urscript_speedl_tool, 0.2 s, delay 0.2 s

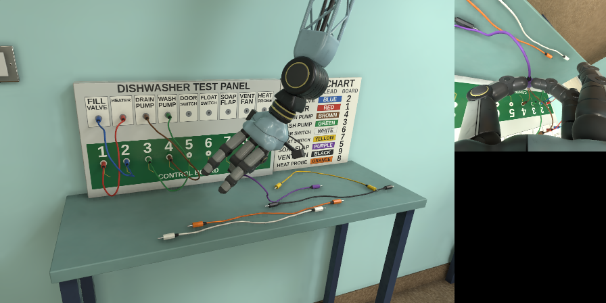R 38 321 731, -49 87 9, -54 -22 -81, 5, tips 0 -17 158, 30 98 175, 0 11 161, -30 97 175. Camera 450, 1 34 94, 100 -3 0

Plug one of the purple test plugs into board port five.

speedl(in_tool([-0.187, -0.100, 0.102, 0.26, -0.16, 0.58]), a=5)
rq_move(255)
set_thumb([0.000, 0.000, 0.000])
set_index([0.000, -0.011, 0.005])
set_middle([0.000, 0.000, -0.005])
set_ring([0.000, -0.011, 0.006])
